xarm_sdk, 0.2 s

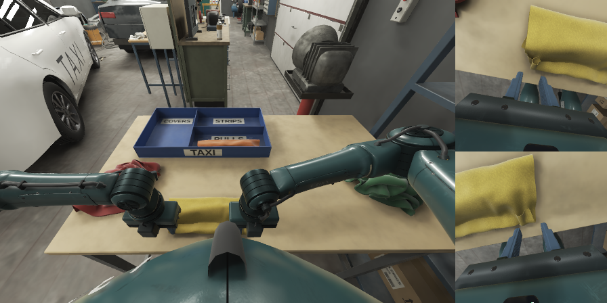R 281 -59 47, 0 0 -100, 1 -100 0, 40. L 279 173 57, 2 1 -100, -1 -100 -1, 34. Base. Head 0 45. Camera 110 0 527, 71 0 -71, 0 -100 0
right.set_servo_cartesian([280.9, -59.4, 46.8, 179.9, 0.0, 0.4])
right.set_gripper_position(311)
left.set_servo_cartesian([279.1, 172.9, 56.8, -179.4, -0.9, -0.8])
left.set_gripper_position(261)
base.move(0.0, 0.0, 0.0)
head.move(0.0, 45.0)

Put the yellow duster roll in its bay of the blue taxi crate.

right.set_servo_cartesian([281.4, -72.5, 63.9, 179.9, 0.0, 2.2])
left.set_servo_cartesian([288.8, 170.3, 69.4, -179.4, -0.8, -8.7])
left.set_gripper_position(397)
base.move(0.0, -0.1, 0.0)
